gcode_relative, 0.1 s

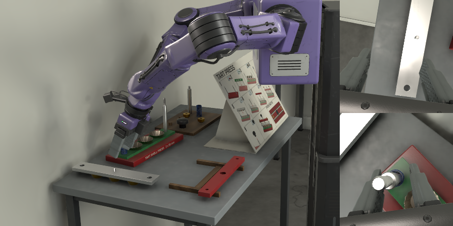R 556 14 67, 46 24 -86, 46 -89 0, 40. L 525 221 133, 39 -16 -91, -37 -93 0, 74. Base. Camera 234 1738 723, 9 -95 -30, -100 -8 -4

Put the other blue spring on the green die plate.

T1 G91 G1 X0.0 Y0.1 Z3.9
